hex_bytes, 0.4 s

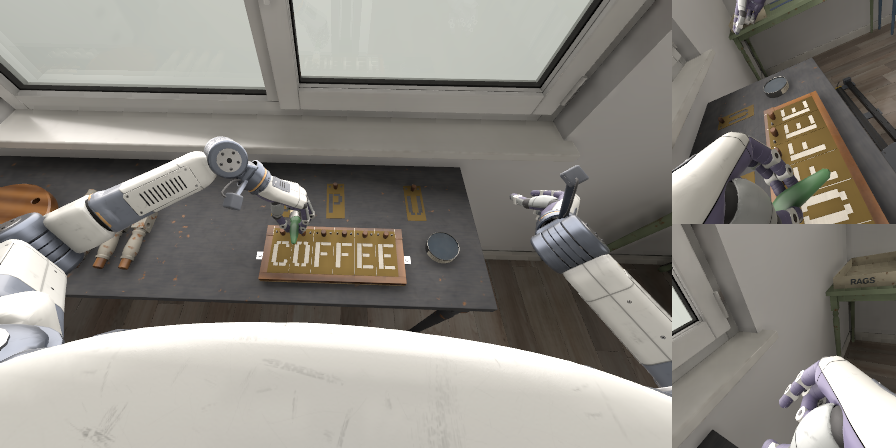R 431 483 352, -15 64 75, 98 0 19, 21, tips 15 22 124, 15 72 125, 6 43 74, -10 40 66, -22 39 60. L -99 554 311, 2 97 -23, -99 -2 -13, 15, tips 15 -31 125, 24 -60 126, 6 -61 125, -10 -43 56, -22 -42 51. Base. Head 4 60. Camera 1439, 0 87 50, 100 0 0

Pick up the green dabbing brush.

800800800800800800C8C80080080080080080080080080080080080080080080089D46A7DE8E2A0F553FED800800800800800800800800800800800800800800800800800800800800
